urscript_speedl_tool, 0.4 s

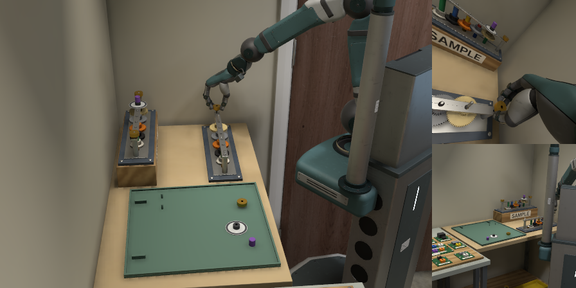R 4 740 1560, 0 100 0, -91 0 42, 20, tips 15 30 125, 24 64 125, 6 65 126. Base. Camera 1641, 0 49 87, 100 0 0

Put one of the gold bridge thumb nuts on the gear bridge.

speedl(in_tool([0.000, 0.000, 0.021, 0.00, 0.00, 0.00]), a=5)
rq_move(241)
set_thumb([0.002, -0.006, 0.003])
set_index([0.002, 0.001, 0.002])
set_middle([0.000, 0.003, 0.001])
set_base([0.000, 0.000, 0.000])
